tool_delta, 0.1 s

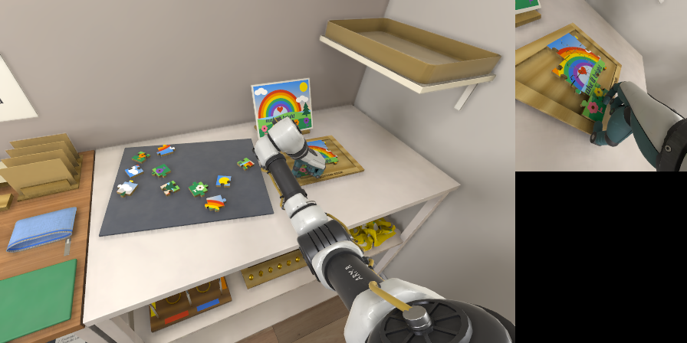R 189 569 597, 0 100 0, 95 0 31, 24, tips 16 20 107, 17 73 107, 6 45 63, -10 42 56, -22 41 51. Base. Head -35 38. Camera 579, 4 68 73, 100 -5 0

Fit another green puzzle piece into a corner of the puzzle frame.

R499500499500500500502t500498500i500502500m500499500r500500500l500500500 B500500500
